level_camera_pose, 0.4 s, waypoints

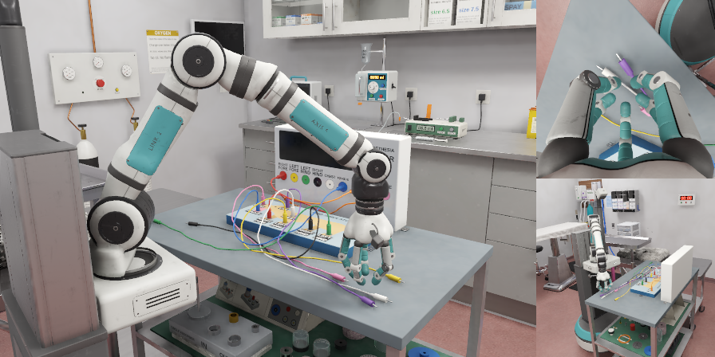R 210 479 957, 0 100 -1, -56 1 83, 33, tips 0 -24 146, 24 -8 146, 15 20 146, -15 20 147, -24 -7 147. Base. Camera 537, -1 26 97, 100 2 0
R553620489500600499444501583033t500500500i500500500m500500500r500500500l500500500 B500500500

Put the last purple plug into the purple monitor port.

R552629483500600499447501585034
